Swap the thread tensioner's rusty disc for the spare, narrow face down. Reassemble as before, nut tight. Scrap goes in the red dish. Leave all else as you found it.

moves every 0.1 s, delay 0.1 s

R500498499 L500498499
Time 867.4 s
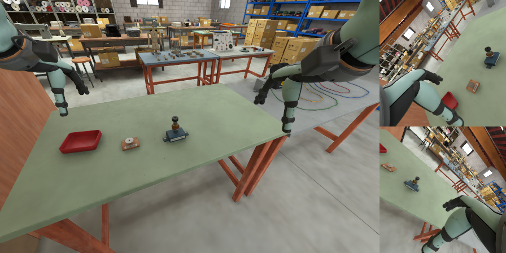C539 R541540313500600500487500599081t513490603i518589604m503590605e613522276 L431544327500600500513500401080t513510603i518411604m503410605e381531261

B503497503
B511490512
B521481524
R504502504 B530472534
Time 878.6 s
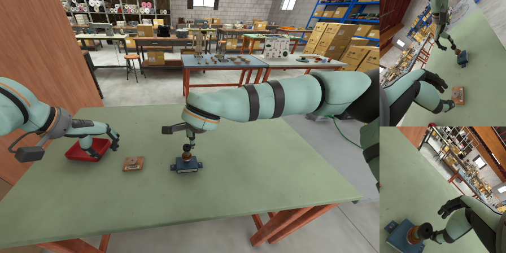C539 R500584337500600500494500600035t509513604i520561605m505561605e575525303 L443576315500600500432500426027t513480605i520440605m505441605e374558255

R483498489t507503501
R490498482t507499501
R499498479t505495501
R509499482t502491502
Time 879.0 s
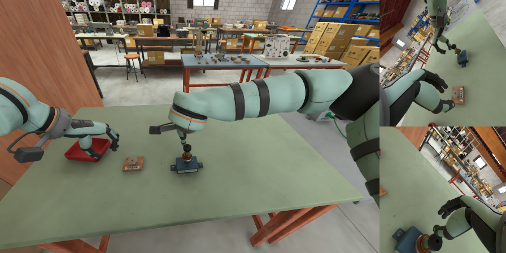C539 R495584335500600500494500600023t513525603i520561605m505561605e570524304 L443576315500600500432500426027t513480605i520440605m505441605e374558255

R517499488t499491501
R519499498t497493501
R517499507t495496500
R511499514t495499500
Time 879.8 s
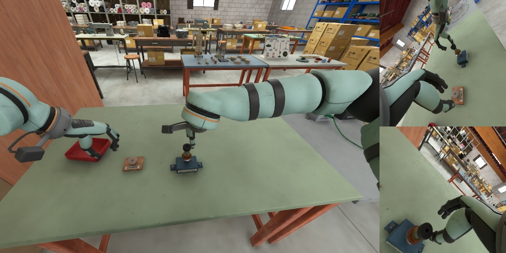C539 R500584338500600499494501600037t508512605i520561605m505561605e575524303 L443576315500600500432500426027t513480605i520440605m505441605e374559255

R482498489t508504500
R489499482t509499500
R499499479t506495501
R509499481t503492501
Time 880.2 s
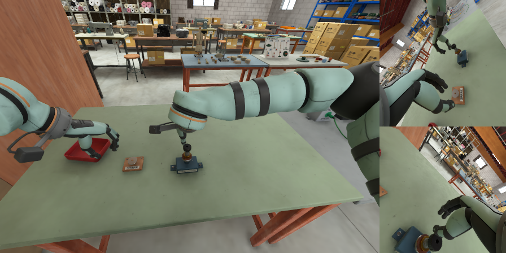C539 R495584335500600500494500600024t513525603i520561605m505561605e570524303 L443576315500600500432500426027t513480605i520440605m505441605e374558255

R516499488t499492501
R519499498t497493501
R518499507t495496500
R511499514t495499500
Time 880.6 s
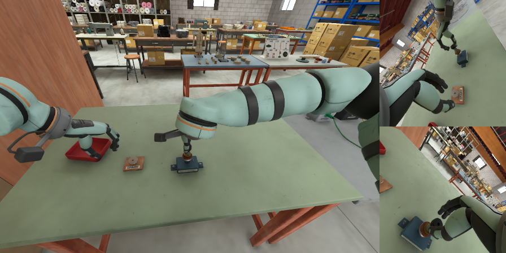C539 R499584331500600500494500600034t518515605i520561605m505561605e574523303 L443576315500600500432501426027t513480605i520440605m505441605e374558256

R503499518t495503500
R493499515t497506500
R485498509t500506500
R482498500t503504500
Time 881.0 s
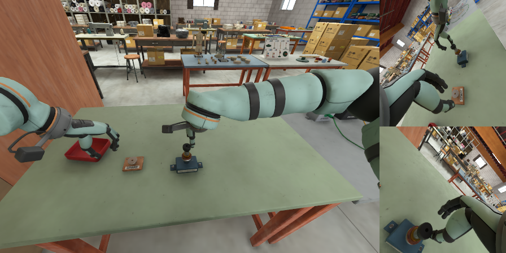C539 R500584337500600499494501600034t509514605i520561605m505561605e575524303 L443576315500600500432500426027t513480605i520440605m505441605e374558255

R483498490t505501500
R491498482t504498500
R500498479t502495501
R510498483t499494501e508501499
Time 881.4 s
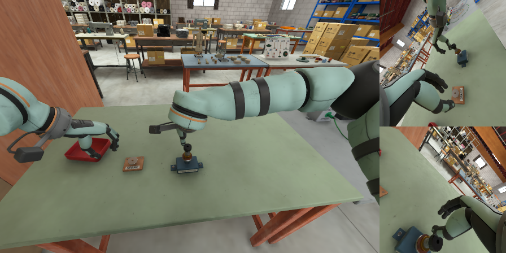C539 R495584335500600500494500600026t514522604i520561605m505561605e570523303 L443576315500600500432501426027t513480605i520440605m505441605e375558255

R515499488e513502498
R512501492t498498500e509503499
R505502494
R501501496t499501500
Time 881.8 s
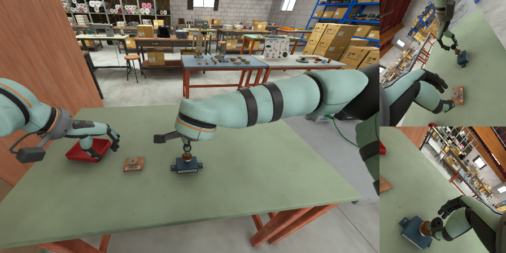C539 R498584330500600500494500600032t514516605i520561605m505561605e573524303 L443576316500600500432501426027t513480605i520440605m505441605e374559256

hold
hold
hold
R501498499500499500500t500504500i500497500m500497500
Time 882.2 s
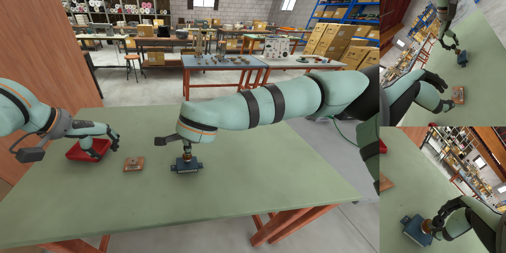C539 R499585329500600500494500600032t513517605i520561605m505561605e574524303 L443576315500600500432501426027t513480605i520440605m505441605e374559255

R500498499500498500500t500506500i500495500m500495500
R500499499500497500500t500506500m500495500
R501499499500494500500t500506500i500495500m500495500
R501498499500483500500t500503500i500495500m500495500
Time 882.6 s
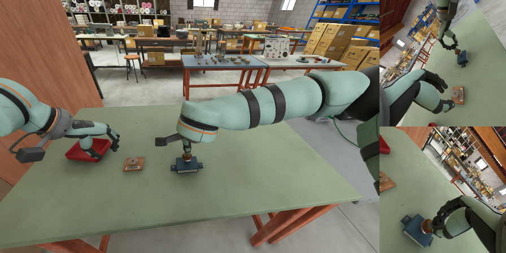C539 R498585329500600500491500600023t513522605i520557605m505557605e574524303 L443576315500600500432500426027t513480605i520440605m505441605e374559255

R501498499500471500500t500502499i500499500m500499500
R502498499500466501500t500507498i499498499m500498499
R501497499500465501500t501513496i499496498m500496497
R501497499500465500500t501513496i499495498m500494497
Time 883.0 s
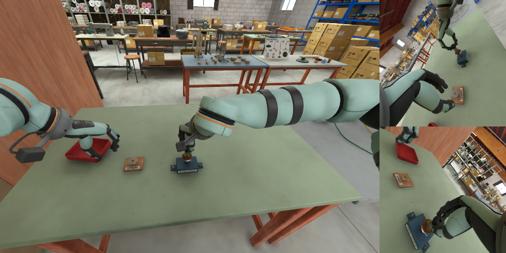C539 R498584329500600500449500586020t513523605i520556605m505556606e583527301 L443576315500600500432501426027t513480605i520440605m505441605e374559255

R500496500500467501500i499494499
R500497500500480501500
hold
R500499499500499500500i499494498
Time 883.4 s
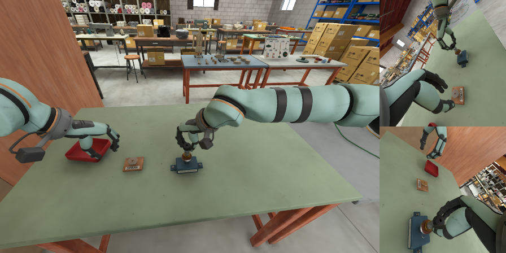C539 R498584329500600500421500561019t513524604i520556606m506555605e589531300 L443576315500600500432500426027t513480605i520440605m505441605e374559255

hold
hold
R501493499
R503487500500501500500 L502498499
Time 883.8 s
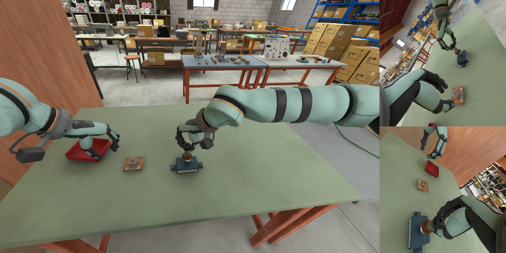C539 R498584329500600500421500561019t513524604i520555605m506555605e589531300 L443576316500600500432500426027t513480605i520440605m505441605e374559255

R512484506500505500500 L509498501
R524485513500510500500 L518499503
R535491520500513500500 L533498507
R541497524500514500500 L545498510e530505539
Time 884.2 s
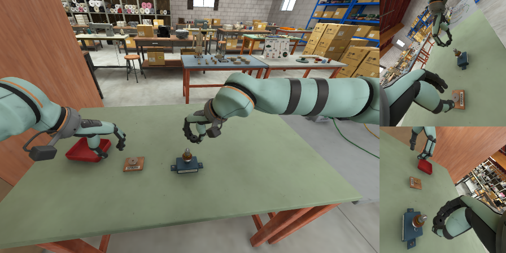C539 R506578334500600500427500569019t513524604i520555605m506555605e593528297 L449576317500600500432500426027t513480605i520440605m505441605e377559259

R543501525500514500500 L551499511
R540501523500514500500 L553498512500501500500
R529500517501511499500 L553498511
R517499510501506499500 L552498510
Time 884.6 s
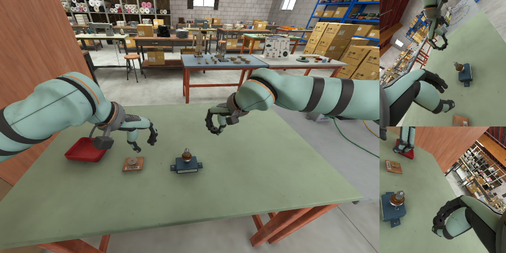C539 R522578344499600499443500582019t513524604i520555605m506555605e601529291 L471576322500600499432499427027t513480605i520440605m505441605e390559275

R508499504500503500500 L551498511e544500528
R502499500500501500500 L549501511e546503524
L540514509
L528526506
